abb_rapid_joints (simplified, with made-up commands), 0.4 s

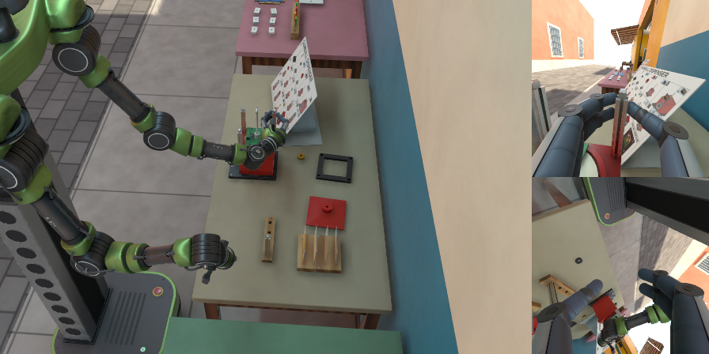R joints 5 10 103 27 -100 -155, 481 -130 238, -42 57 -71, -85 2 52, 49, tips 0 -33 146, 12 32 146, -12 33 146. L joints 8 24 48 -107 -49 -156, 629 520 226, -8 100 1, 100 8 0, 10, tips 0 15 145, 12 -12 146, -12 -12 146. Torso joints 711. Base. Camera 734 -999 1538, -6 67 -74, 100 9 0
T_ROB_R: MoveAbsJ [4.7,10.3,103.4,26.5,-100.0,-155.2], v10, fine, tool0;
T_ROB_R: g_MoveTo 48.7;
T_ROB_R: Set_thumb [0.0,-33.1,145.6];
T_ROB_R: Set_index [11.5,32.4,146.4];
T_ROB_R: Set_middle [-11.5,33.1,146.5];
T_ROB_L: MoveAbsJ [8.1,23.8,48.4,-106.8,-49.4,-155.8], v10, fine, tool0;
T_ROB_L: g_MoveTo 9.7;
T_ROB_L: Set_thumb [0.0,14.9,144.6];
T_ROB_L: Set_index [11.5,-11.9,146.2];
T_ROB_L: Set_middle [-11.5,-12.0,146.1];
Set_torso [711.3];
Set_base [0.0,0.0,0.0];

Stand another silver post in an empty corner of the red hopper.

T_ROB_R: g_MoveTo 29.7;
T_ROB_R: Set_thumb [0.0,-21.5,144.3];
T_ROB_R: Set_index [11.5,22.3,145.8];
T_ROB_R: Set_middle [-11.5,22.3,145.9];
T_ROB_L: MoveAbsJ [8.1,23.8,48.3,-106.9,-49.5,-155.7], v10, fine, tool0;
T_ROB_L: g_MoveTo 20.5;
T_ROB_L: Set_thumb [0.0,21.6,144.5];
T_ROB_L: Set_index [11.5,-19.5,146.3];
T_ROB_L: Set_middle [-11.5,-19.1,146.1];
Set_base [0.0,0.1,0.0];
